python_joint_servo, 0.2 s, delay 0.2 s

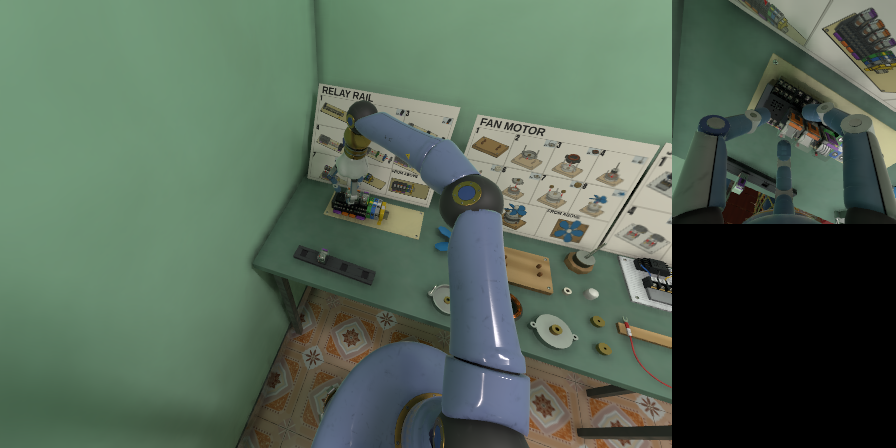R joints -7 68 64 55 127 -79 -36, 576 350 71, -2 11 -99, 1 -99 -11, 45, tips 0 -26 146, 29 16 146, -29 17 146. Torso joints 470. Base. Head 20 53. Camera 10 177 686, 57 21 -80, 35 -94 0
arm.servo_j([-0.131, 1.194, 1.119, 0.954, 2.223, -1.375, -0.637])
arm.gripper.move(0.045)
arm.move_thumb(0.000, -0.026, 0.146)
arm.move_index(0.029, 0.016, 0.146)
arm.move_middle(-0.029, 0.017, 0.146)
torso.move(0.470)
base.move(0.000, 0.000, 0.000)
head.move(0.352, 0.921)

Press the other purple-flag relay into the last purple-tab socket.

arm.servo_j([0.018, 1.056, 1.198, 1.271, 2.276, -1.273, -0.496])
arm.gripper.move(0.042)
arm.move_thumb(0.000, -0.028, 0.146)
arm.move_index(0.025, 0.015, 0.146)
arm.move_middle(-0.025, 0.014, 0.146)
